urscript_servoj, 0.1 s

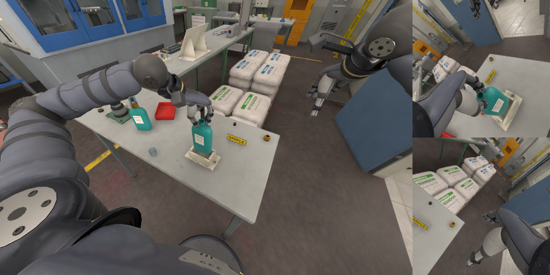R joints 91 32 -63 98 -119 100 -124, 587 -122 1155, 0 0 -100, 100 0 0, 96, tips 15 -12 123, 21 106 124, 4 106 125, -13 107 122, -28 104 102. L joints 81 69 -64 130 84 -70 27, 445 194 1076, 2 -4 -100, -81 58 -4, 15, tips 16 -33 123, 23 -63 125, 7 -65 125, -10 -42 56, -22 -42 51. Torso joints 688. Camera 123 32 1398, 61 27 -74, 40 -92 0
servoj([1.5954, 0.5536, -1.0935, 1.7070, -2.0754, 1.7399, -2.1592]) # right
rq_move(0) # right
set_thumb([0.015, -0.012, 0.123]) # right
set_index([0.021, 0.106, 0.124]) # right
set_middle([0.004, 0.106, 0.125]) # right
set_ring([-0.013, 0.107, 0.122]) # right
set_little([-0.028, 0.104, 0.102]) # right
servoj([1.4213, 1.2010, -1.1090, 2.2625, 1.4582, -1.2234, 0.4737]) # left
rq_move(214) # left
set_thumb([0.016, -0.033, 0.123]) # left
set_index([0.023, -0.063, 0.125]) # left
set_middle([0.007, -0.065, 0.125]) # left
set_ring([-0.010, -0.042, 0.056]) # left
set_little([-0.022, -0.042, 0.051]) # left
set_torso([0.688])

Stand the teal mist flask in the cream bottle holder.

servoj([1.4069, 1.2059, -1.1150, 2.2703, 1.4430, -1.2107, 0.4766]) # left
rq_move(252) # left
set_thumb([0.017, -0.051, 0.117]) # left
set_index([0.022, -0.053, 0.122]) # left
set_middle([0.006, -0.055, 0.121]) # left
set_ring([-0.010, -0.043, 0.056]) # left
set_little([-0.021, -0.041, 0.052]) # left
